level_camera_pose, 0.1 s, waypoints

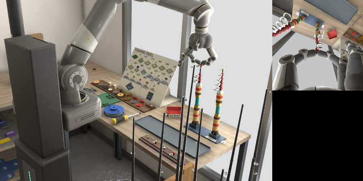R 326 490 1493, 12 97 23, -88 0 47, 5, tips 0 -17 158, 30 96 176, 0 11 160, -30 98 176. Base. Camera 856, 1 39 92, 100 -1 0
R582623623512597523412500547005t500500500i500500500m500500500r500500500 B500500500

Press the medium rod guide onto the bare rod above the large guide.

R582630623512597523412500547000t500505497m500491495
